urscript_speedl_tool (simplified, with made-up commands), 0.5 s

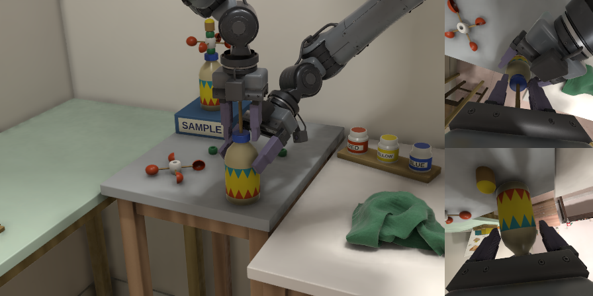R 17 484 1039, -61 55 -57, 68 0 -73, 82. L 18 428 1038, 0 100 0, 96 0 -29, 44. Base. Camera 571, -2 40 91, 100 4 0

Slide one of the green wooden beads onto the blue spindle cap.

right: speedl(in_tool([0.001, 0.000, -0.074, 0.00, 0.00, 0.00]), a=5)
right: rq_move(32)
left: speedl(in_tool([0.000, -0.001, -0.094, 0.00, 0.00, 0.00]), a=5)
left: rq_move(136)
set_base([0.000, 0.000, 0.000])
